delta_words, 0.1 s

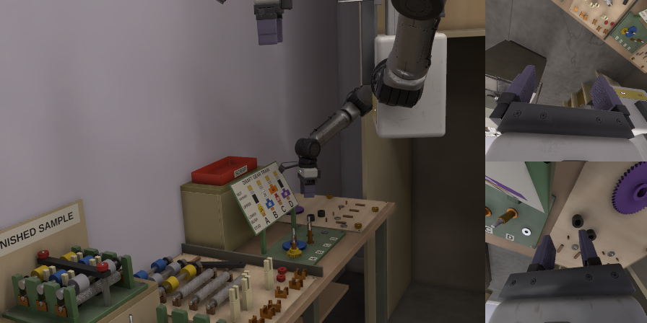R 205 631 2039, -5 100 -1, -15 0 99, 42. L 59 27 1225, 0 100 0, 17 0 98, 94. Base. Camera 756, -2 23 97, 100 7 0

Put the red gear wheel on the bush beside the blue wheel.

R left 27 down 5 away 47 tipleft 1 L right 0 B500500500
